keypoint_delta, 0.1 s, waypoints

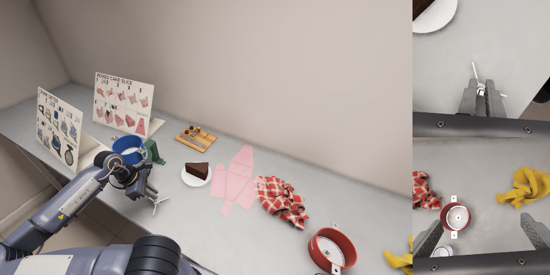R 495 367 121, 21 87 46, 91 0 -42, 110. L -198 644 392, 45 89 5, 12 0 -99, 11. Base. Head 35 42. Camera 723, 0 67 74, 100 0 0

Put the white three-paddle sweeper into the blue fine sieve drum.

R500500500499499501499500502 L500482500499499512501499491 B501500500 E498500
